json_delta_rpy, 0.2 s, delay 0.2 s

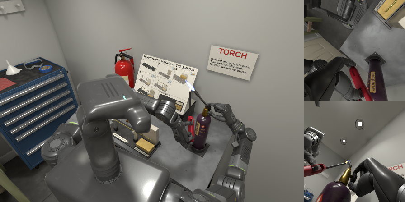R 571 -158 284, 18 98 -7, 1 7 100, 13, tips 15 29 123, 15 68 126, 7 45 62, -10 43 55, -22 42 50. L 430 -113 222, 76 -47 -44, 56 16 81, 79, tips 15 -1 125, 23 -95 126, 6 -96 126, -10 -43 56, -22 -41 51. Base. Camera -171 -218 867, 71 37 -61, 44 -90 -2

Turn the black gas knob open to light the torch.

{"right": {"position": {"x": -0.2, "y": -0.4, "z": 0.0}, "grip": 0.00}, "left": {"position": {"x": -0.1, "y": 0.0, "z": -0.4}, "grip": 0.67}}
